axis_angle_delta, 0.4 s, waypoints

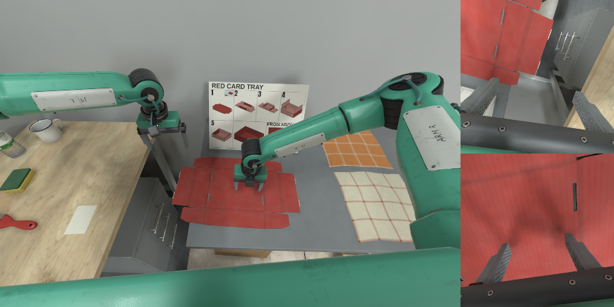R 481 -102 887, -1 0 -100, -14 -99 0, 80. L 557 170 1075, 0 0 -100, 0 100 0, 110. Base. Head -4 50. Camera 133 -5 1526, 63 -5 -77, -8 -100 0

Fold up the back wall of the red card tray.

right position: 0.0 0.0 -0.7; rotation: 0.64 -0.74 0.20 0.2
left position: 0.0 0.0 0.0
